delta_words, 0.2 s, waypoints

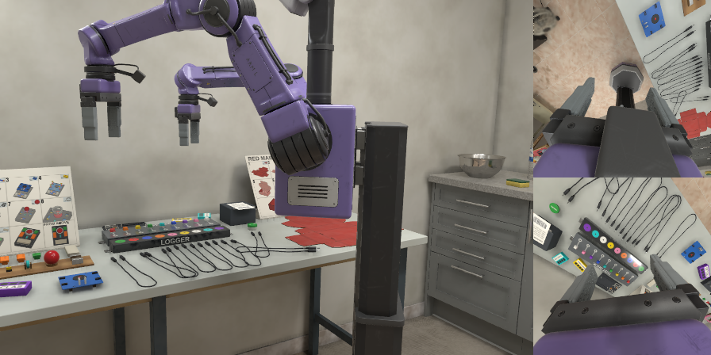R -258 130 1570, 0 100 0, -18 0 -98, 94. L -379 75 1086, 0 100 0, 18 0 98, 94. Base. Camera 503, 0 16 99, 100 -1 0

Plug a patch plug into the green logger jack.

R right 0 tipaway 0 L right 0 tipaway 0 B500500547
